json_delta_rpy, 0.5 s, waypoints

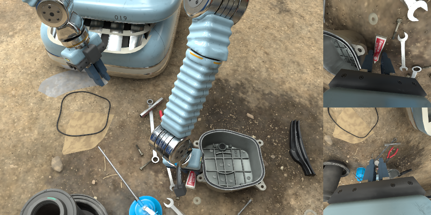R 409 84 208, 11 34 -93, -89 46 7, 13. L 547 363 27, -15 29 -95, -7 -96 -28, 26. Camera 880 337 844, -54 -10 -84, -18 98 0

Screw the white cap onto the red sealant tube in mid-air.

{"right": {"position": {"x": 0.0, "y": 0.0, "z": -0.1}, "grip": 0.11}, "left": {"position": {"x": -1.3, "y": 2.7, "z": -9.5}, "rotation": {"roll": 0.0, "pitch": -0.1, "yaw": -0.1}}}
